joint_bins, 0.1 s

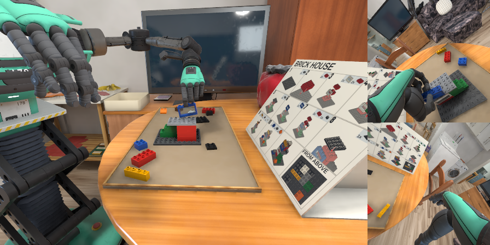R joints 99 50 -71 122 -117 93 -112, 498 -117 240, 0 0 -100, 100 -1 0, 96, tips 15 -12 123, 21 106 124, 4 107 126, -13 107 122, -28 104 102. L joints 116 69 -112 95 124 -56 -55, 528 273 121, 1 0 -100, -37 93 -1, 4, tips 18 -33 107, 20 -58 109, 6 -45 63, -10 -43 56, -22 -41 51. Torso joints 188. Base. Camera 778 -288 287, -40 85 -34, 91 42 -3

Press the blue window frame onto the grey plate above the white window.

128 128 128 128 128 128 128 255 128 128 128 128 128 128 128 128 128 128 128 128 128 128 128 128 128 128 128 128 128 128 0 128 128 128 128 128 128 128 128 128 128 128 128 128 128 128 128 128 128 128
